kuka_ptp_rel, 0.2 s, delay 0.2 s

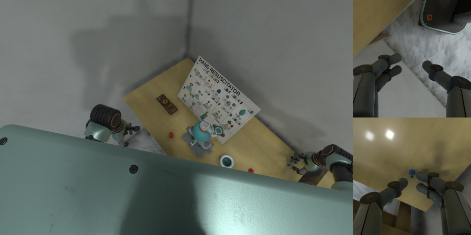R joints 4 38 47 44 -62 -22, 344 -576 759, -1 1 -100, 99 -11 -1, 14, tips 0 -16 146, 12 15 147, -12 15 147. L joints -27 15 128 13 -100 19, 272 276 918, 0 0 -100, -99 -17 0, 34, tips 0 26 145, 12 -25 147, -12 -25 146. Torso joints 866. Base. Camera 111 11 1605, 41 8 -91, 20 -98 0

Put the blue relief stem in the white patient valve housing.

R: PTP_REL {A1 0.24, A2 -0.17, A3 -0.48, A4 -0.11, A5 0.23, A6 -0.21}
R: GRIP(14.2)
L: GRIP(34.1)
